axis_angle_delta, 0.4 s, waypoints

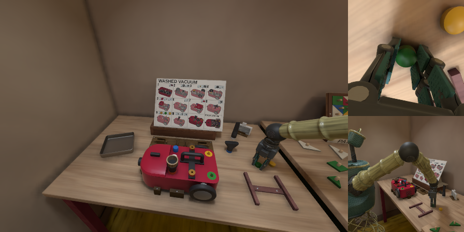R 733 -282 23, 1 0 -100, -54 -84 0, 29. Base. Camera 135 29 625, 81 28 -52, 33 -94 0

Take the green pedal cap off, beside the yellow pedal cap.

position: 0.0 0.1 -0.1; rotation: 0.43 0.83 0.34 0.1; gripper: 4.4
base: 0.0 0.0 0.0
